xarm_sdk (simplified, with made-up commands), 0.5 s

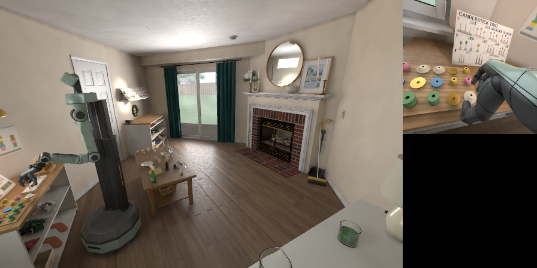R 418 -295 122, 30 2 -95, 11 -99 1, 33, tips 21 20 133, 21 92 135, 8 52 90, -13 49 80. Base. Camera 1353 1292 853, -94 -16 -29, -15 99 -4
arm.set_servo_cartesian([418.4, -294.7, 121.7, 179.5, -17.6, 6.3])
arm.set_gripper_position(246)
arm.move_thumb(20.6, 20.0, 133.1)
arm.move_index(20.8, 92.4, 134.7)
arm.move_middle(8.0, 52.5, 89.7)
arm.move_ring(-13.3, 48.8, 79.9)
base.move(0.0, 0.0, 0.0)

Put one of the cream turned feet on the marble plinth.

arm.set_servo_cartesian([406.3, -342.2, 61.0, 179.9, -18.5, -0.9])
arm.set_gripper_position(250)
arm.move_thumb(20.7, 19.8, 133.1)
arm.move_index(20.7, 92.4, 134.6)
arm.move_middle(7.5, 52.0, 89.8)
arm.move_ring(-13.2, 48.8, 79.8)
